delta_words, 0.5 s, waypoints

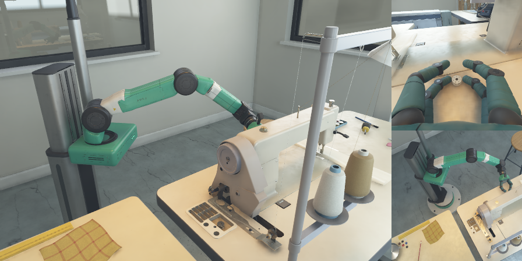R 295 577 1053, 36 32 -88, -93 0 -38, 23, tips 18 -20 146, 18 19 145, -18 19 146, -18 -19 146. Camera 601, 0 42 91, 100 1 0

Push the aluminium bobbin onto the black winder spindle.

R down 2 tipaway 0 close 13t500508501i500494501m500493501r500508500
